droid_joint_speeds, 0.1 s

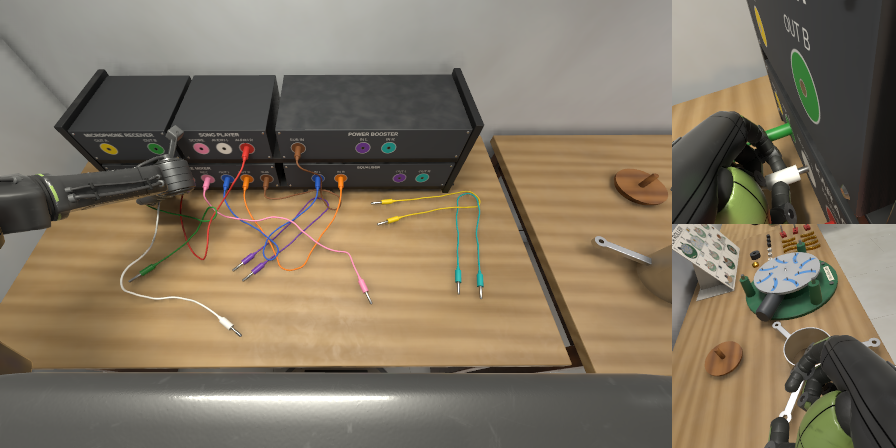R joints 79 106 -86 129 -143 81 -18, 360 -564 286, 73 -15 -66, -34 -92 -17, 14, tips 17 27 106, 17 68 108, 6 44 74, -10 40 66, -22 39 59. L joints 73 48 -110 79 33 -74 156, 558 445 53, 43 10 -90, 1 -99 -11, 0, tips 15 -38 104, 18 -58 108, 7 -45 63, -10 -44 55, -22 -42 50. Torso joints 447. Base. Head 0 58. Camera 86 -1 641, 53 0 -85, 0 -100 0

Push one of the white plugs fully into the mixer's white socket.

[0.00, 0.01, 0.00, 0.00, 0.00, -0.01, 0.00, 0.85, 0.000, 0.000, 0.000, 0.000, 0.000, 0.000, 0.000, 0.000, 0.000, 0.000, 0.000, 0.000, 0.000, 0.000, 0.000, -0.02, 0.36, 0.34, 0.02, 0.66, 0.68, -0.40, 1.00, 0.000, 0.000, 0.000, 0.000, 0.000, 0.000, 0.000, 0.000, 0.000, 0.000, 0.000, 0.000, 0.000, 0.000, 0.000, 0.000, 0.000, 0.000, 0.00, 0.00, 0.00]
